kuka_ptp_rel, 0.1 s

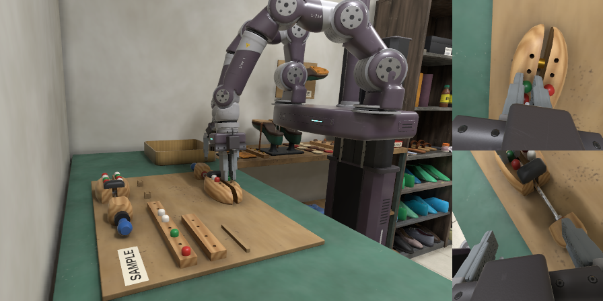R joints 18 -1 85 82 77 41 -156, 364 -141 86, 24 59 -77, 92 -39 -1, 94. L joints -30 40 28 87 -14 29 131, 414 16 65, 0 14 -99, 100 -3 0, 14. Torso joints 786. Base. Camera 778 734 298, -43 -88 -19, -90 44 3

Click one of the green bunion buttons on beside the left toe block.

R: PTP_REL {A1 0.03, A2 -0.05, A3 0.05, A4 0.03, A5 0.03, A6 0.00, A7 -0.08}
L: PTP_REL {A1 -0.03, A2 -0.04, A3 0.04, A4 0.05, A5 -0.04, A6 -0.05, A7 0.07}
L: GRIP(0.5)
